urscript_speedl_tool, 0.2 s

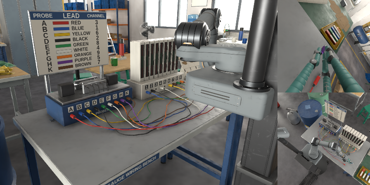R 514 403 1315, 50 58 64, 35 -81 46, 18. Base. Camera 480, 0 33 94, 100 0 0

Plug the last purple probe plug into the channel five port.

speedl(in_tool([0.186, 0.000, -0.090, 0.00, 0.69, -0.51]), a=5)
rq_move(255)
set_base([0.000, 0.000, 0.00])
